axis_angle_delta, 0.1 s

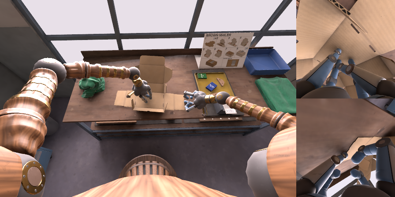R 606 -320 17, 36 57 -74, 38 63 67, 17, tips 0 -2 180, 34 0 132, 0 34 132, -34 0 132. L 645 0 30, -2 -25 -97, 12 96 -25, 0, tips 0 -29 159, 30 -5 190, -1 -37 190, -30 -3 189. Base. Head -2 59. Camera 99 -6 910, 52 -1 -85, -3 -100 0

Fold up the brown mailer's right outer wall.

right position: 0.1 0.8 0.5; rotation: -0.98 0.14 0.12 4.6; gripper: 0.4; thumb: 0.0 0.1 -0.1; index: 0.0 0.0 0.0; middle: 0.0 0.1 0.1; ring: 0.0 0.0 0.0
left position: -0.2 0.1 -1.5; rotation: 0.61 0.79 0.09 0.6; thumb: 0.0 0.0 -0.1; index: 0.3 0.2 0.0; middle: 0.0 0.3 -0.1; ring: -0.9 0.5 0.2
base: 0.0 0.0 0.0
